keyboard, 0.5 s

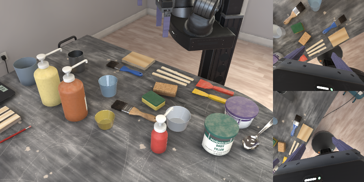R 8 439 1356, 0 100 0, -14 0 99, 110. L 117 479 1064, -1 100 0, -17 0 99, 110. Camera 1502, 0 62 78, 100 0 0

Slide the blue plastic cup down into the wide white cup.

R> f1 L> a87 f43 s47 k1 q10 j2
